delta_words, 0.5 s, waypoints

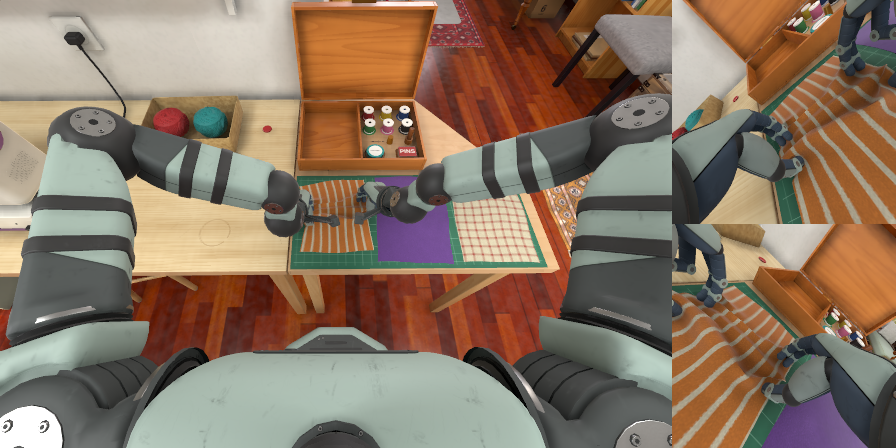R 71 598 361, -22 98 0, -15 -3 99, 37, tips 14 17 104, 20 68 105, 5 66 104, -8 34 55. L -67 599 340, 16 99 3, 14 1 -99, 26, tips 13 -21 103, 19 -59 104, 5 -60 103, -8 -34 52. Base. Head 0 62. Camera 1363, 0 88 47, 100 0 0

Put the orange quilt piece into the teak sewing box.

R left 1 down 1 away 6 tipaway 0 open 26t499482499i500505500m500513501r500500501 L left 1 down 1 away 9 tipaway 0 close 1t499501501i501503501m500502500r500499498 B500500500
